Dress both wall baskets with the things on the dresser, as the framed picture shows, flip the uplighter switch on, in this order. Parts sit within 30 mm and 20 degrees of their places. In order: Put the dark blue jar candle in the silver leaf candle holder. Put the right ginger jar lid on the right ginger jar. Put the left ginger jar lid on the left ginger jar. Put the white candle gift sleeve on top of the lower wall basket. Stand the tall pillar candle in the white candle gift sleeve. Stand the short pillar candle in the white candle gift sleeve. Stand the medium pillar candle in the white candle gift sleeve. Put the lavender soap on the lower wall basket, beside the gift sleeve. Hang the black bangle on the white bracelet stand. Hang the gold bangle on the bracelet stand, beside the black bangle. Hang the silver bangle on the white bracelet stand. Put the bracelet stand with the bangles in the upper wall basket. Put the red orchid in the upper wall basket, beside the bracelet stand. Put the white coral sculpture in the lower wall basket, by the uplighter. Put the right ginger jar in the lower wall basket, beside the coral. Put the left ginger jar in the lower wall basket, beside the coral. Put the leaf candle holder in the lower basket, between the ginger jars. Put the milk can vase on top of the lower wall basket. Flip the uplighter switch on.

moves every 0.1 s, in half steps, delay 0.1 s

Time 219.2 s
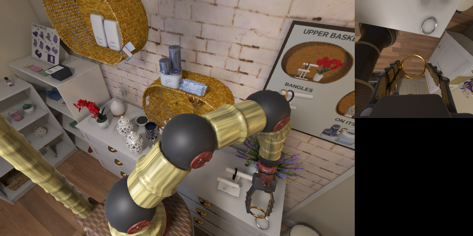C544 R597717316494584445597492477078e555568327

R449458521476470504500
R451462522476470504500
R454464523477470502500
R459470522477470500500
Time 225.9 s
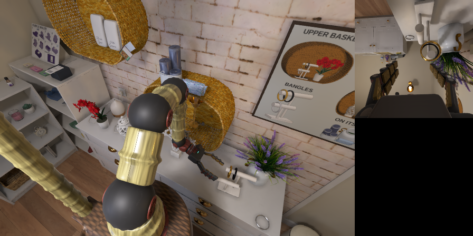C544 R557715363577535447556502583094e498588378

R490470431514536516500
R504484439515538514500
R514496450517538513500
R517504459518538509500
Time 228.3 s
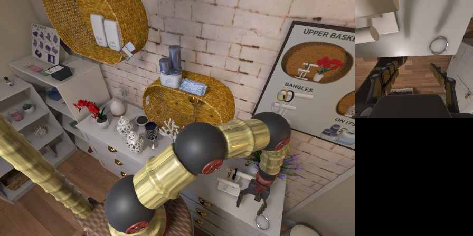C544 R599746325486596474586498449094e563586323

R564550472519532484500
R566552472519532484500
R563550474517530484500
R559546474515528483500
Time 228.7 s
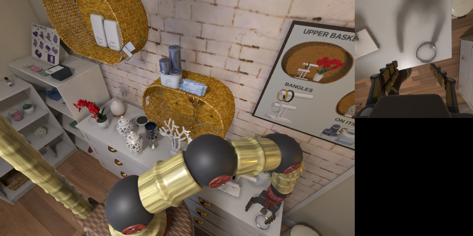C544 R613757319491599490571499430094e570596312

R545534481512522487500
R528522487509514490500
R514508493504506493500
hold
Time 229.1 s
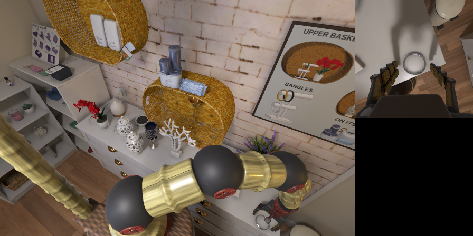C544 R624766315499600500559501419094e572604305

hold
hold
R498498499
R498498499
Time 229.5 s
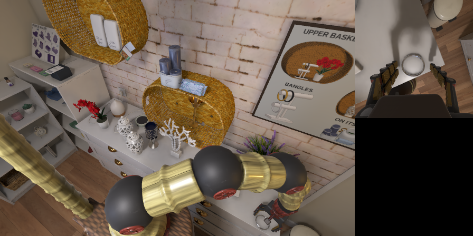C544 R624766315500600500558500419094e572605305

R498500499
R496502501
R496506501
R496506501
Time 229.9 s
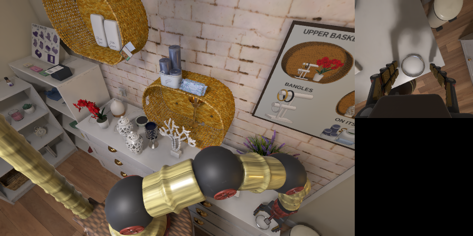C544 R624767315500600500558500419094e572606305

R498506499
R498506499
R496508499
R496508499
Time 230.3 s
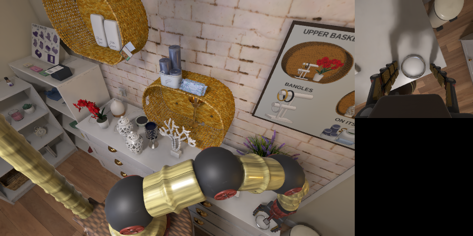C544 R624769315500600500558500419094e573608305

R498506499
R498506499
R498506499
R496508499
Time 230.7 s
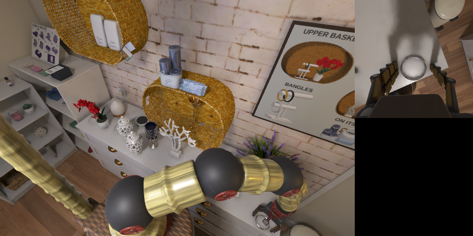C544 R624771315500600500558500419094e573610305

R496496499
hold
hold
hold
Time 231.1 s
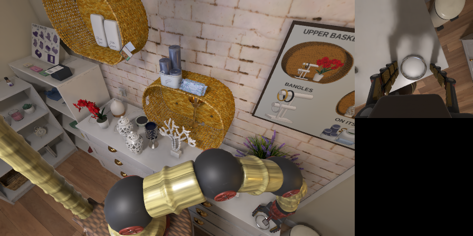C544 R624771315500600500558500419094e573610305

hold
hold
R498494499
R498490499500500500480
hold
